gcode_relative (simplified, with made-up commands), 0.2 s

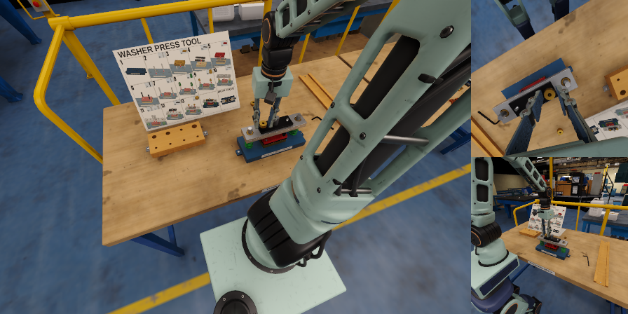R 368 -128 148, 0 1 -100, 23 97 1, 34. Base. Camera -15 112 625, 50 -18 -85, -34 -94 0

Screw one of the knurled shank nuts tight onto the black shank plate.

G91 G1 X-0.4 Y0.9 Z-0.4 A0.3 B-0.1 C11.3 S34.4
